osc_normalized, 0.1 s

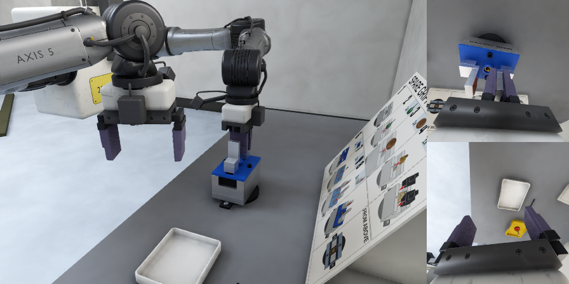R 431 -340 195, 0 0 -100, 94 34 0, 94. L 504 -97 111, 0 1 -100, 3 100 1, 11. Base. Camera 701 -684 390, -38 83 -40, 91 41 -2

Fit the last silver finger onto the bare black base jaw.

[0.000, 0.000, 0.000, 0.000, 0.000, 0.000, -0.99, -0.002, -0.002, 0.041, 0.000, 0.000, 0.000, 1.00, 0.000, 0.000, 0.000]
